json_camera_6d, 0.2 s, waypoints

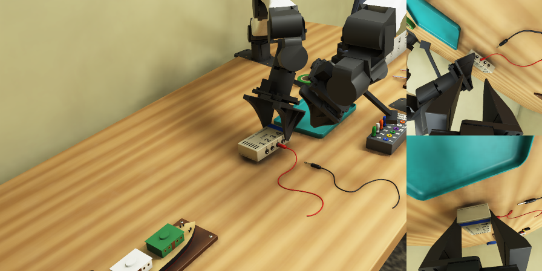R 176 -8 1205, -26 96 13, 67 28 -69, 60. L 245 -41 1069, -50 30 81, -43 73 -53, 45. Camera 629, -8 -87 -49
{"right": {"position": [0.176, -0.008, 1.205], "rotation": [0.695, 0.091, 0.713, 0.669, 0.279, -0.689], "gripper": 0.060}, "left": {"position": [0.245, -0.041, 1.069], "rotation": [0.755, 0.613, 0.232, -0.428, 0.729, -0.534], "gripper": 0.045}}

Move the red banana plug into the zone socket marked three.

{"right": {"position": [0.177, -0.002, 1.208], "rotation": [0.692, 0.094, 0.716, 0.659, 0.321, -0.680], "gripper": 0.050}, "left": {"position": [0.252, -0.036, 1.062], "rotation": [0.751, 0.618, 0.231, -0.431, 0.725, -0.537], "gripper": 0.045}}
